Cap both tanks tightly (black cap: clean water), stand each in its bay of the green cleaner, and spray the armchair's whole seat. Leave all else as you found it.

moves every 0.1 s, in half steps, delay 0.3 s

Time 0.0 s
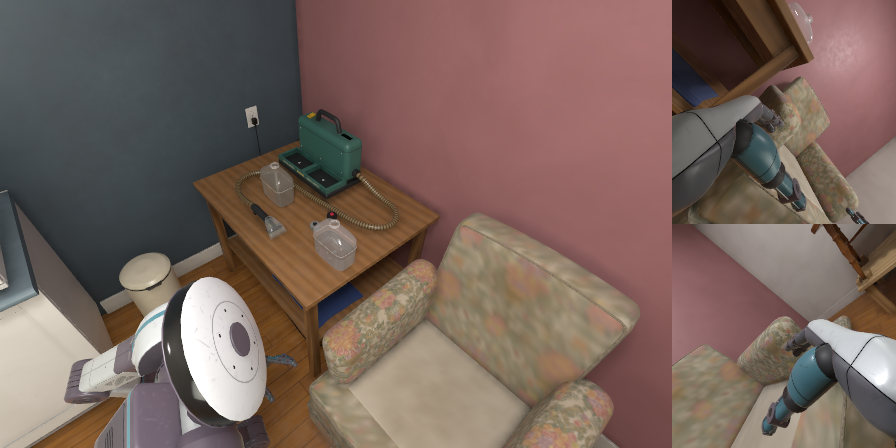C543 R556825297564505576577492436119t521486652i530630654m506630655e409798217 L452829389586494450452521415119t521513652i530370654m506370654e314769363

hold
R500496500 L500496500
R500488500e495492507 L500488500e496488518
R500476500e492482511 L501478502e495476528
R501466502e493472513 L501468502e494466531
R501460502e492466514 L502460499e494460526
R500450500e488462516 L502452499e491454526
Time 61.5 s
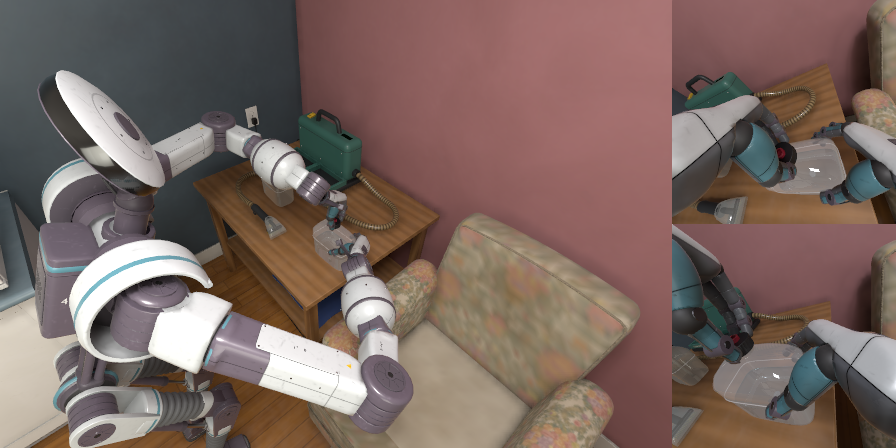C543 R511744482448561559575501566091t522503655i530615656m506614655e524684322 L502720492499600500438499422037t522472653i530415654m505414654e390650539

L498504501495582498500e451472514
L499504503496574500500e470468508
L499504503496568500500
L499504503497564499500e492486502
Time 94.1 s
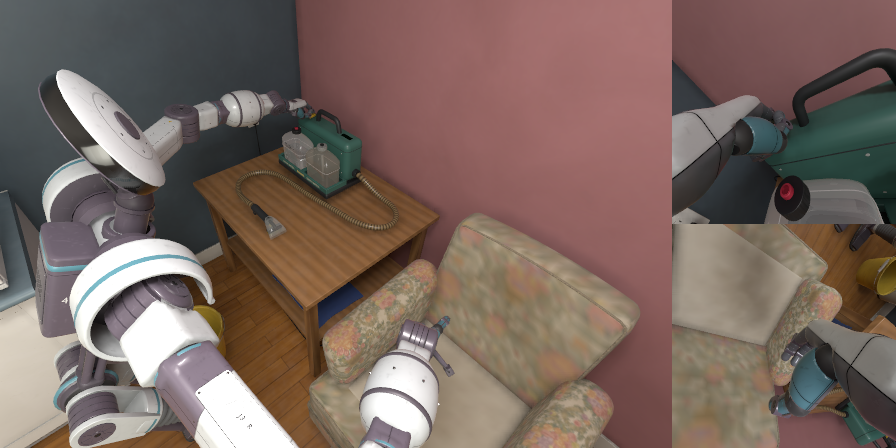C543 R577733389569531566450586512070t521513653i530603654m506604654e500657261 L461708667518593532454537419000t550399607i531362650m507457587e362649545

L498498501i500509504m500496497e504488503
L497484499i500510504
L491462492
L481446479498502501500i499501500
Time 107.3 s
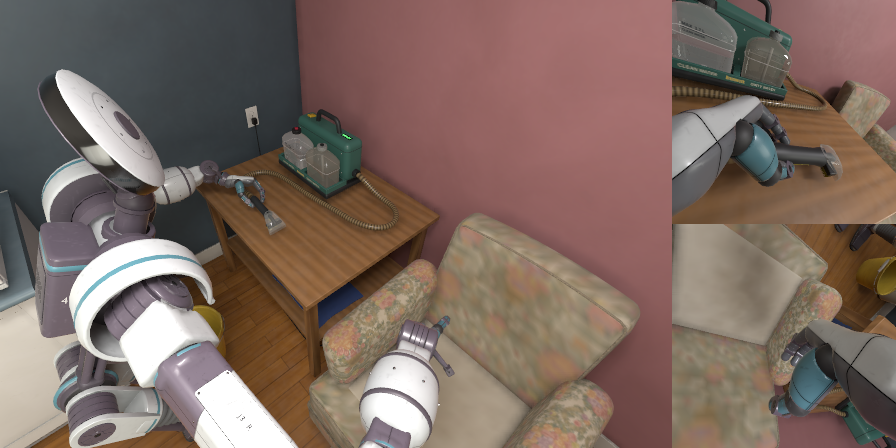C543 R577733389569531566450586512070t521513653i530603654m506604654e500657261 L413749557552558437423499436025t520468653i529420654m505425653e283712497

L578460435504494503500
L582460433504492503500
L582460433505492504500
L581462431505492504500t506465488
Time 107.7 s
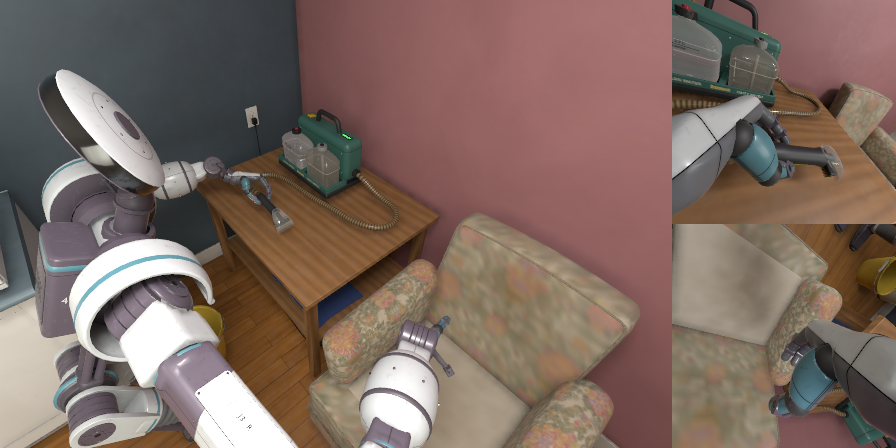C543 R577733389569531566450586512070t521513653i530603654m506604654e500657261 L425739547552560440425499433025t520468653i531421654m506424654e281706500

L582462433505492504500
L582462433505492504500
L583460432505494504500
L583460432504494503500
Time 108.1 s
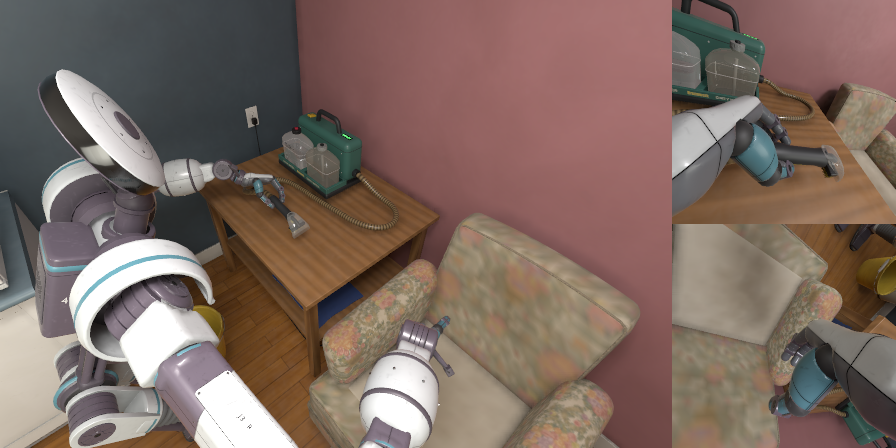C543 R577733389569531566450586512070t521513653i530603654m506604654e500657261 L442732533553564445429498429025t520468653i531421654m506424654e284700508

L582462433504492503500t507466488
L582462433505492504500
L582462433505494504500
L582460433505494504500
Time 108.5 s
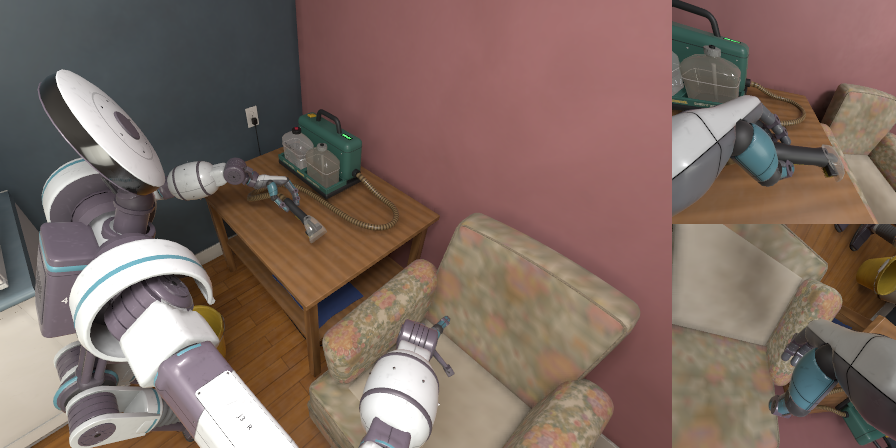C543 R577733389569531566450586512070t521513653i530603654m506604654e500657261 L459724519553568449433498426025t520468653i531421654m506424654e298708511

L582462433505494504500
L581462436505494504500
L577464438505494504500
L565468445505494504500
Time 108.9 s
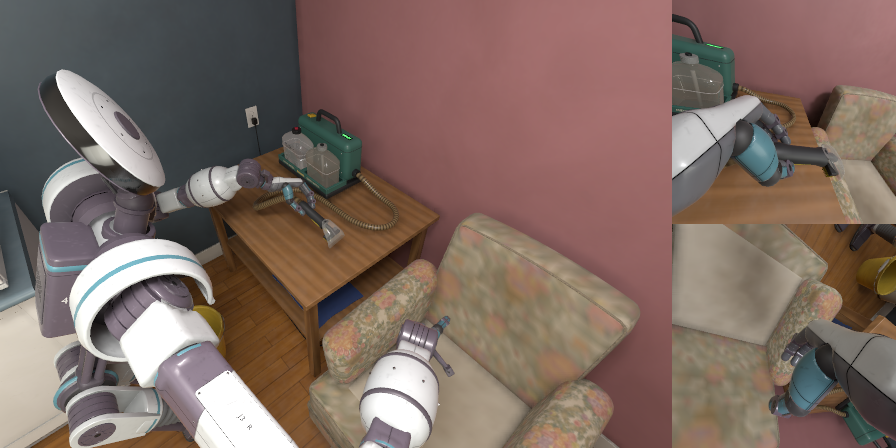C543 R577733389569531566450586512070t521513653i530603654m506604654e500657261 L478715504553572455437498422025t521468653i531421654m506424654e326723510

L549476456504496503500
L533484472503498501500
L517490486t507466488i498523491
L506496494
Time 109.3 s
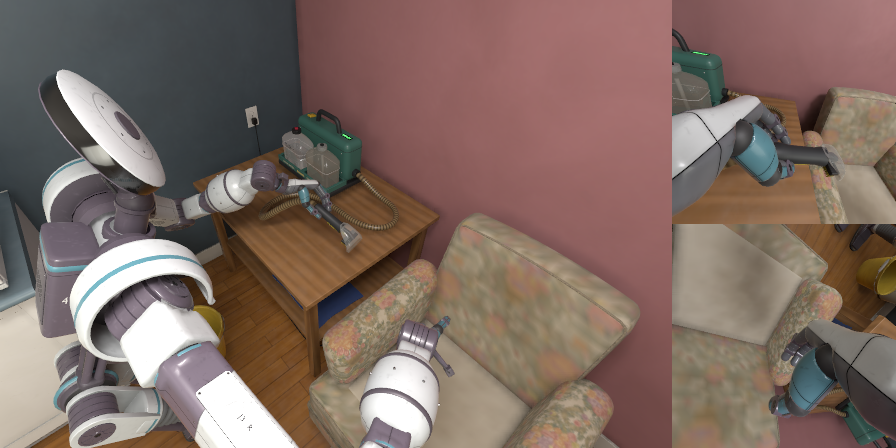C543 R578733389569531566450586512070t521513653i530603654m506604654e500657261 L492709493553575460440499420025t521468653i531421654m506424654e348728508

L500498500500500500500
hold
L500498500
hold
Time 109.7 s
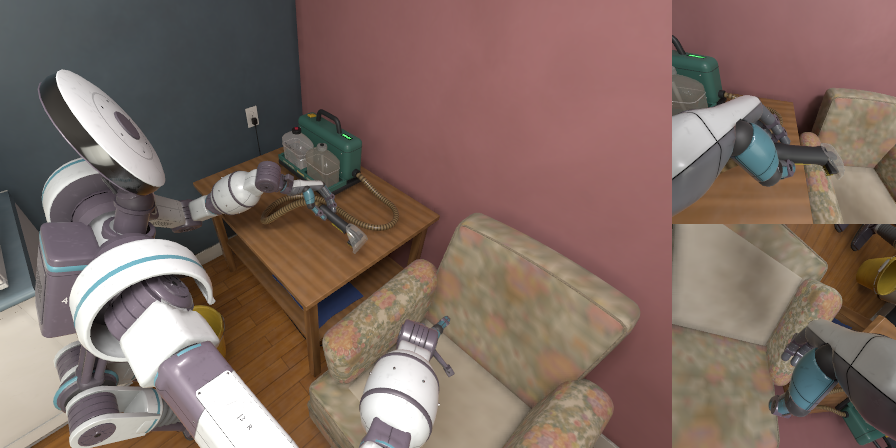C543 R577733389569531566450586512070t521513653i530603654m506604654e500657261 L495708491553575461441499419025t522468653i530420654m506425654e352729508

B501497497
B505492490
B510484481
R505504497500500500500 B514476473
R505506497 B517470466
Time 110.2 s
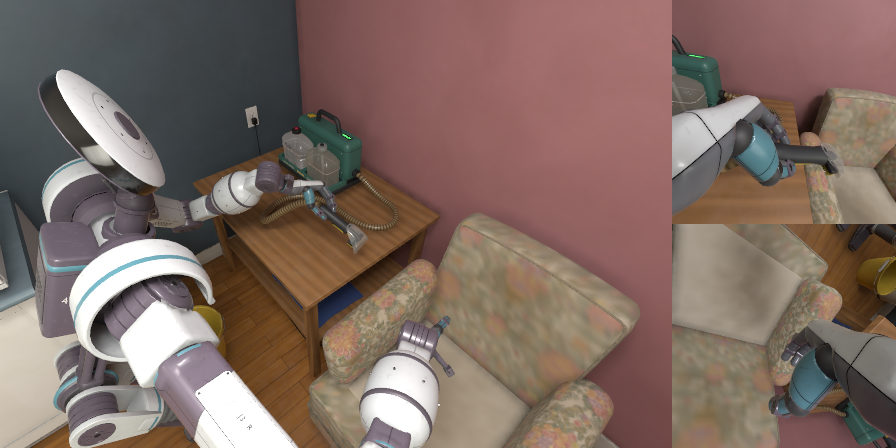C543 R578733387569531565450586512070t521513653i530603654m506604654e500657259 L496708491553575460440499420025t522468653i530420654m506425654e355729507

B519467462
B519466460
B518468462
B516472466
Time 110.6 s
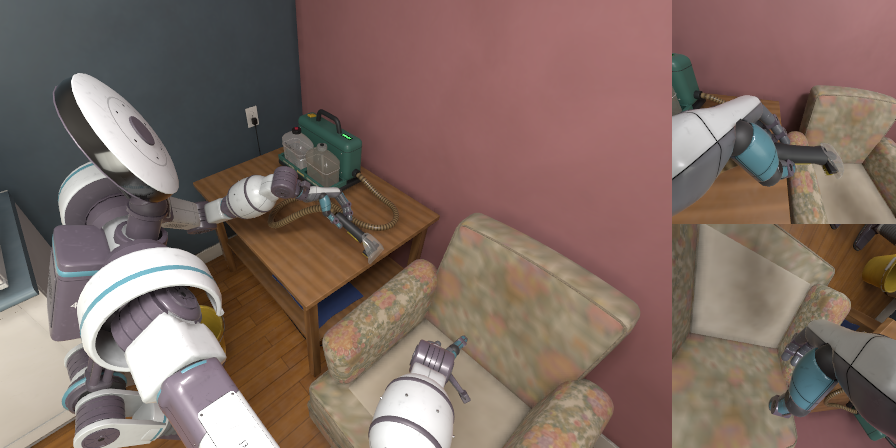C543 R588733369574531560452586515070t521513653i530603654m506604654e501657247 L513708478550575457435499424025t522468653i530420654m506425654e372729504

B513477473
B509484482
B504493491
hold
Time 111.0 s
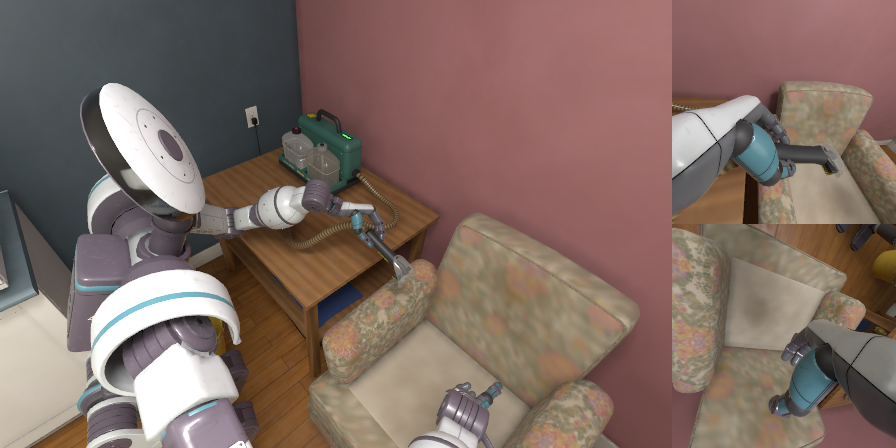C543 R601733336580531551454586521070t521513653i530603654m506604654e500657223 L540708452544575451426499432025t522468653i530420654m506425654e405729495

hold
hold
Lt504465488m501509496
hold
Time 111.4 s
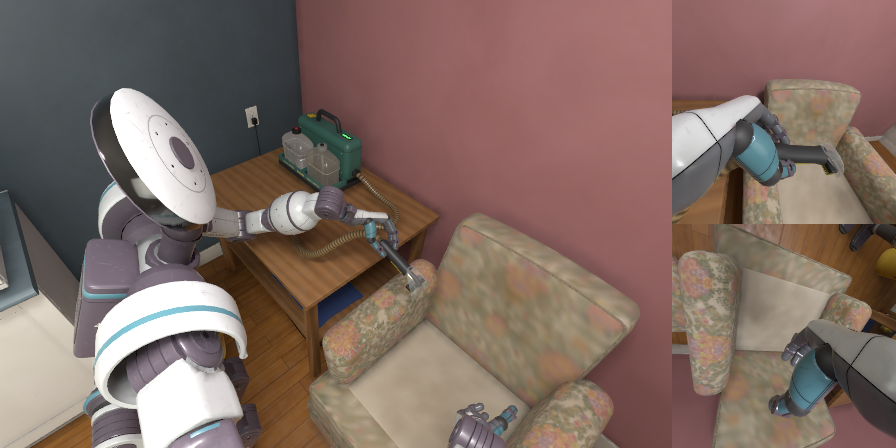C543 R603733329582531549454586523070t521513653i530603654m506604654e500657221 L545708447543575450425499434025t522468653i530420654m506425654e409729494

hold
hold
hold
R500500500
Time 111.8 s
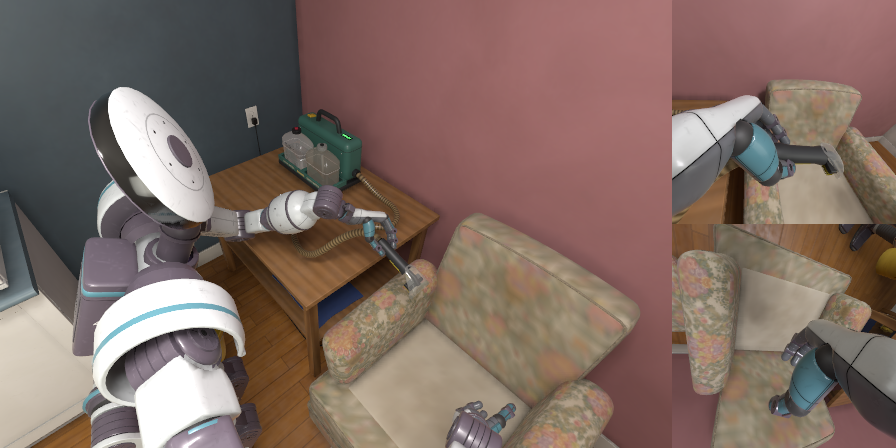C543 R603733329582531549454586522070t521513653i530603654m506604654e500657221 L545708447543575450425499434025t522468653i530420654m506425654e409729494

hold
R495502503 L500502496
R483504510501498502500 L496508489501500502500
R462508522504494503500 L492520474504498507500
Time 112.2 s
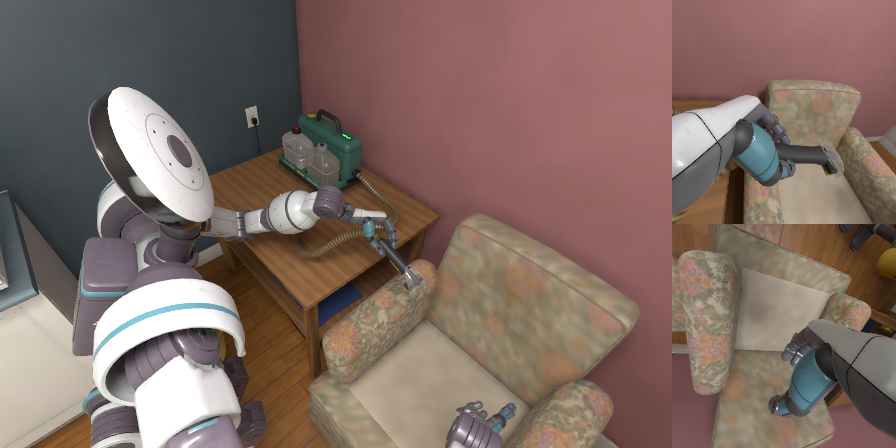C543 R603733329582531549454586522070t521513653i530603654m506604654e500657221 L545708447543575450425499434025t522468653i530420654m506425654e409729494

R437516538505490504500 L489536456504496511500
R417522549506488506500 L486548439506494515500
R410524553506486506500 L485554433507494517500
R409522554506484506500 L485554433508492518500
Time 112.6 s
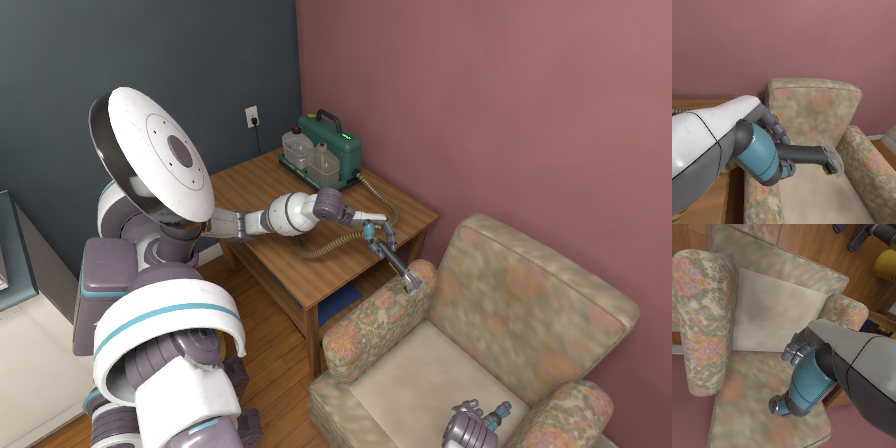C543 R598734332580531552453585523070t521513653i530603654m506604654e499657220 L544712444541577452426498433025t522468653i530420654m506425654e411731491

R409524554506484506500 L486554434508494518500
R409524554506484506500 L488554433507494517500e533518461
R409524554506486506500 L485556433507494517500e532518459
R410522556508486507500 L485556433508494518500e532518455
